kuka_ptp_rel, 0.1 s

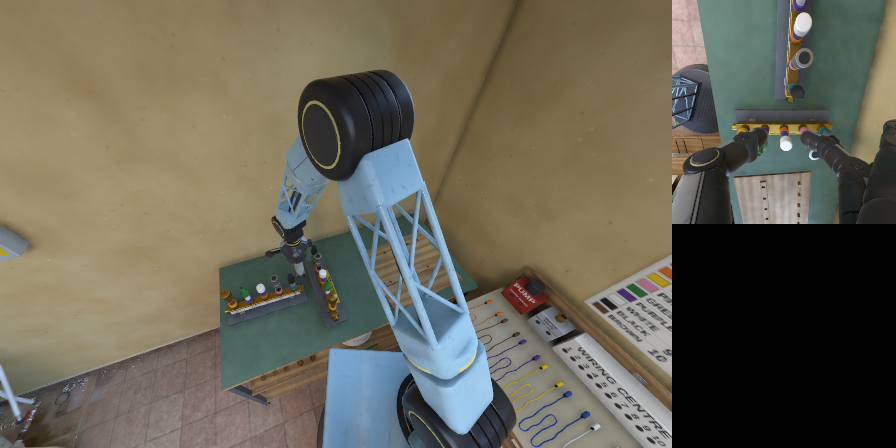R joints -38 35 4 117 -8 25 26, 512 388 316, 6 3 -100, 93 37 6, 44, tips 0 -34 176, 30 124 157, 0 33 178, -30 124 158. Torso joints 732. Base. Head 3 47. Camera 19 207 1103, 68 4 -73, 5 -100 0

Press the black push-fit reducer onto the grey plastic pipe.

PTP_REL {A1 0.24, A2 -0.69, A3 0.09, A4 0.38, A5 0.08, A6 0.31, A7 -0.22}
GRIP(44.5)
